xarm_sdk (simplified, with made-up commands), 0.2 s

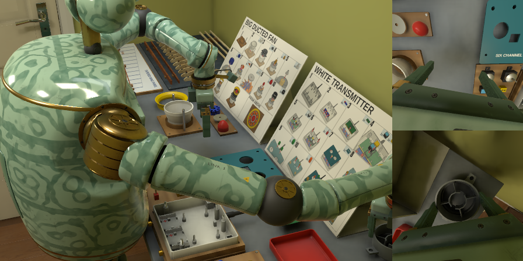R 653 -331 36, 15 13 -98, 69 -73 1, 94. L 385 219 102, 1 0 -100, -24 -97 0, 108. Base. Camera -27 -1099 859, 24 84 -49, 95 -30 -3
right.set_servo_cartesian([653.3, -331.5, 36.3, 179.6, -11.6, 43.6])
right.set_gripper_position(724)
left.set_servo_cartesian([384.8, 219.0, 102.1, 179.9, -0.4, -14.0])
left.set_gripper_position(835)
base.move(0.0, 0.0, 0.0)

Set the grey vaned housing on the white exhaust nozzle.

right.set_servo_cartesian([650.3, -330.9, 42.7, 179.6, -11.6, 43.6])
right.set_gripper_position(688)
base.move(0.0, -0.1, 0.0)
